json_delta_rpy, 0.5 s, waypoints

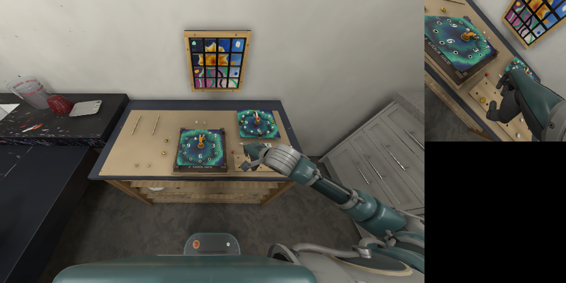R 420 -162 903, 1 0 -100, 97 26 1, 19, tips 17 23 106, 17 71 108, 7 44 74, -10 40 66, -22 39 59. Base. Head 0 54. Camera 125 -5 1455, 59 0 -81, 0 -100 0

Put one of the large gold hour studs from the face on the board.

{"arm": {"position": {"x": -0.2, "y": 0.3, "z": -0.1}, "rotation": {"roll": -0.1, "pitch": 0.0, "yaw": 0.1}, "grip": 0.76, "thumb": {"thumb_x": -0.7, "thumb_y": -29.3, "thumb_z": 18.1}, "index": {"index_x": 4.7, "index_y": 32.1, "index_z": 17.8}, "middle": {"middle_x": -1.3, "middle_y": 36.4, "middle_z": 49.9}, "ring": {"ring_x": 0.0, "ring_y": 0.0, "ring_z": -0.4}, "little": {"little_x": 0.2, "little_y": 0.0, "little_z": 0.1}}}
